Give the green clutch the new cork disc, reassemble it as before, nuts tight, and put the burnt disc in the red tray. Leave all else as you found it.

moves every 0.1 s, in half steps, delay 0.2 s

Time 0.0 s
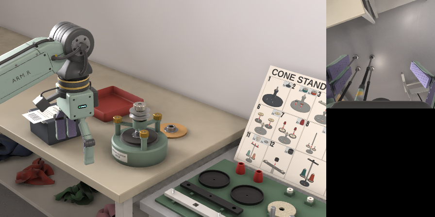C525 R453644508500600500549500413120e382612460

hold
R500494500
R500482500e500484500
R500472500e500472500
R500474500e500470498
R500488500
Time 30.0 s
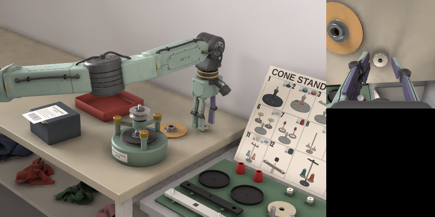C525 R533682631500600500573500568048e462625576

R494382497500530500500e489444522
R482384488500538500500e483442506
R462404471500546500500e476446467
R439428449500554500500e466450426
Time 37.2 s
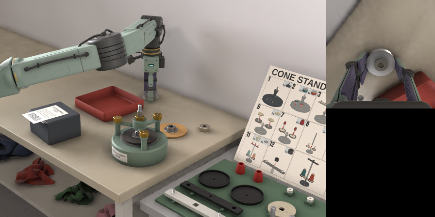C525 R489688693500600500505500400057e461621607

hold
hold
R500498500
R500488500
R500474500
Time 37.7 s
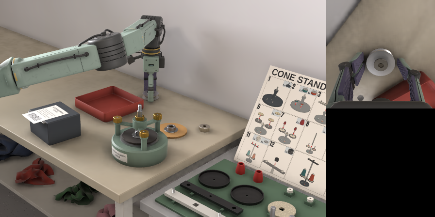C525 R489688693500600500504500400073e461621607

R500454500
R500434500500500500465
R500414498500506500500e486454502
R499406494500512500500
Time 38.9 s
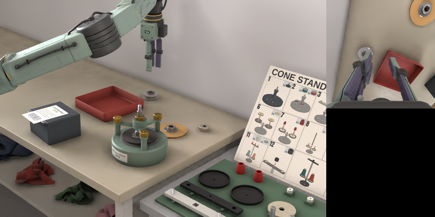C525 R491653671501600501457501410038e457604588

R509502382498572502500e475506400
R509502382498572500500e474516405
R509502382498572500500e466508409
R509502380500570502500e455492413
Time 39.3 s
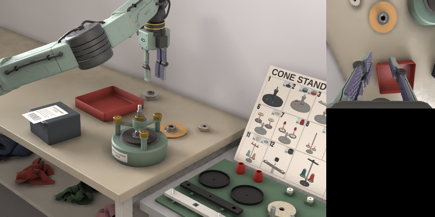C525 R492653646500600501417501445038e453605565

R509500382500566502500
R510500386498558502500
R508502404498546502500
R505504425500536500500
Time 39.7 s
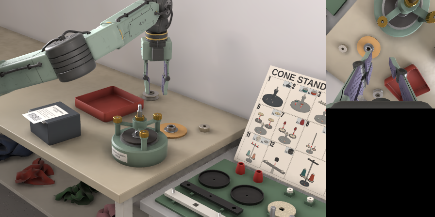C525 R494653620501600501400501493038e444605546

R504510451500526500500
R503516477498514500500e489498489
R501514494498506500500
hold
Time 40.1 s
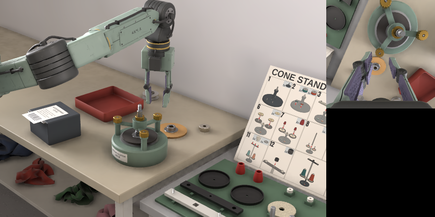C525 R495654605500600501402500520038e436605536

hold
hold
R502508500500508500500
R502518500500516500500
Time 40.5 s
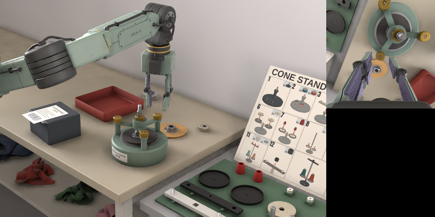C525 R496656603500600500403500524038e436605536

R500528500500516500500
R500532500500512500500
R500530500
R500522500500502500478
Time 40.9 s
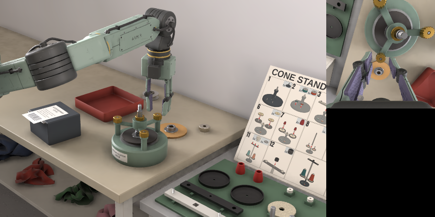C525 R496660603500600500406500534038e436605535

hold
hold
R500500500
hold
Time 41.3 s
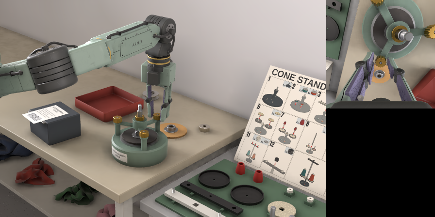C525 R496664603500600500406500535030e437608535

hold
hold
hold
R502500500500494500490
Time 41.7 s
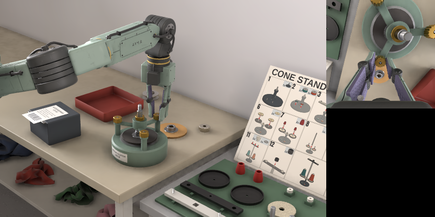C525 R496664603500600500406500535023e437608535

R502500498500462500500e502506498
R502500498500424500500
R502500500500398500500e507526495
R502500500500388500500
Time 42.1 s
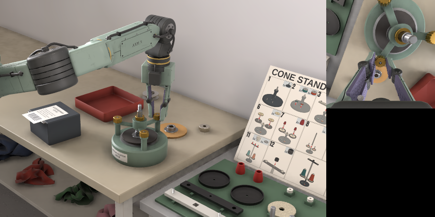C525 R496664603500600500403500525023e437608535

R502500500500382500500e509532495
R502500500500382500500
R502500500500378500500e508526497
R502500500500378500500
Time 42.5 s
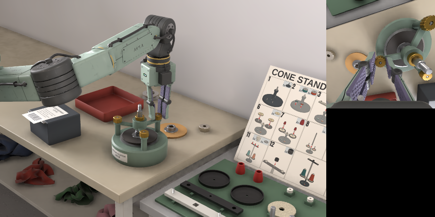C525 R496664603500600500414500449023e439614534

R500500500500380500500e508524501
R500500500500380500500e504516499
R500500500500382500500e498492500
R500500500500384500500e498498498
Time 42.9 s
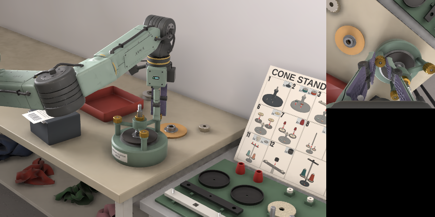C525 R496664603500600500496500400023e441620533

R500500500500384500500e502508500
R500500500500382500500e498492500
R500500500500382500500e498494500
R500500500500382500500
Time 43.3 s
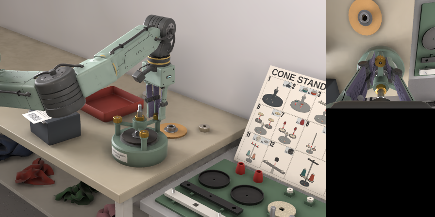C525 R496664603500600500574500433023e441620533

R500500500500380500500e500500500
R500500500500382500500e496488499
R500500500500382500500e500500500
R500500498500382500500e502508500
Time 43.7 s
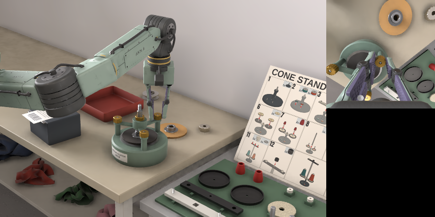C525 R496664603500600500599500514023e441620533

R500500498500380500500e498492500
R500500498500382500500e498498498
R500500498500382500500e502508500
R500500498500382500500e498492500
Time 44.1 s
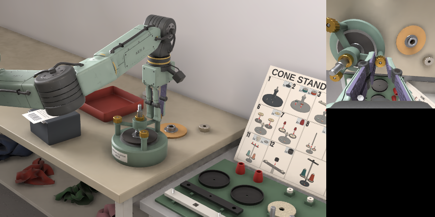C525 R496664603500600500554500584023e441620534

R500500498500382500500e496494497
R500500498500386500500
R500500498500402500500e504520498
R500500498500424500500
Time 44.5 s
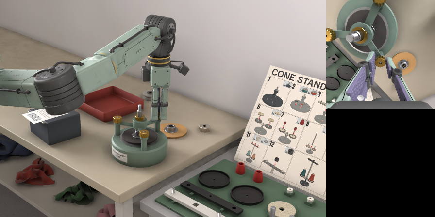C525 R496664603500600500470500595023e440619534

R500500498500456500500
R502500498500484500500
hold
hold
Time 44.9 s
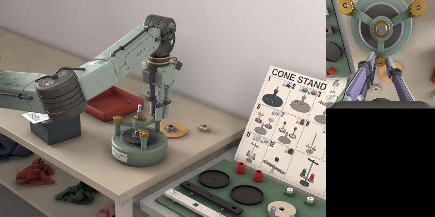C525 R496664603500600500430500572023e442623534

R500500498500540500512e496488499
R500500498500582500500
R500500498500606500500e492476499
R502500502500614500500
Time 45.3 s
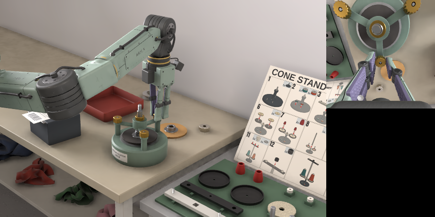C525 R496664603500600500445500583025e441622534

R500500500500618500500e492472501
R500500502500622500500
R500500500500620498500e488466502
R500500500500618500500
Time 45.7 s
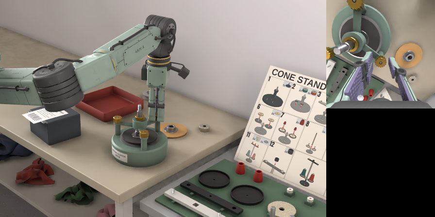C525 R496664603500600500526500597035e440617534

R500498500500618500500e488468503
R500500500500618500500
R500500500500618500500e496490501
R500500500500618500500
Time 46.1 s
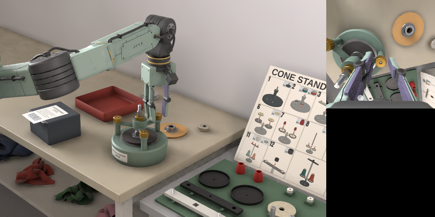C525 R496664603500600500591500541035e438611534

R500500500500618500500e502506498
R500500500500620500500
R500500500500620500500
R500500500500618500500e500504498
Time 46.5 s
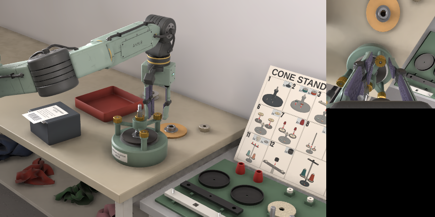C525 R496664603500600500594500466035e437609534

R500500500500620500500
R500500500500618500500e502508498
R500498500500622500500
R500500500500620500500e498494500
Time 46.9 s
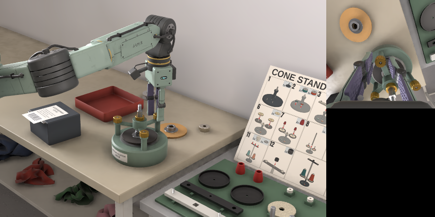C525 R496664603500600500535500406035e437609534

R500500500500622500500e500502500
R500500500500616500500
R500502500500598500500e500502500
R500500500500570500480e504512498
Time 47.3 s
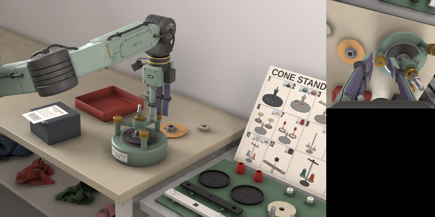C525 R496664603500600500439500420035e437609534

R500500500500504500500
R500500500500440500500
R500500500500400500500e510528497
R500500500500386500500
